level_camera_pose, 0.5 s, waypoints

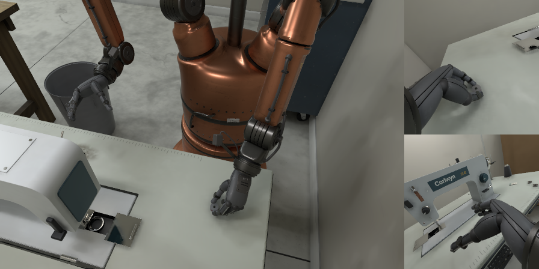R -289 515 531, 29 33 -90, -95 0 -30, 81, tips 13 -10 103, 18 89 104, 3 90 105, -11 90 102. L 46 614 307, -50 86 -1, -2 1 100, 8, tips 14 -24 104, 13 -53 105, 5 -37 57, -8 -34 51. Camera 626, 2 75 66, 100 -2 0
R428629383529533410405500470081t500500500i500500500m500500500r500500500 L511654327450586499498501600008t500500500i500500500m500500500r500500500

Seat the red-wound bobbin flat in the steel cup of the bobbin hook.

L505646326450586500502501600000t499497500i501503500r500499499
